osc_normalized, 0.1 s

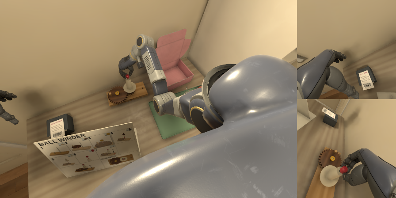R 554 -185 215, -1 0 -100, 48 88 0, 6, tips 10 36 123, 25 62 126, 5 52 123, -10 43 56, -22 42 50. L 508 289 390, 0 0 -100, -100 0 0, 96, tips 15 12 123, 21 -106 124, 4 -106 125, -13 -107 122, -28 -104 102. Base. Head -33 62. Camera 88 -34 795, 39 -26 -88, -55 -84 0

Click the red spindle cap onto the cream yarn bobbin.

[-0.001, 0.001, -0.013, 0.000, 0.000, 0.000, 1.00, 0.000, 0.000, 0.000, 0.000, 0.000, 0.000, -0.001, -0.003, -0.009, 0.000, 0.000, 0.000, 0.000, 0.000, 0.000, 0.000, 0.000, 0.000, 0.000, 0.000, 0.000, -1.00, 0.000, 0.000, 0.000, 0.000, 0.000, 0.000, 0.000, 0.000, 0.000, 0.000, 0.000, 0.000, 0.000, 0.000, 0.000, 0.000, 0.000, 0.000, 0.000, 0.000]
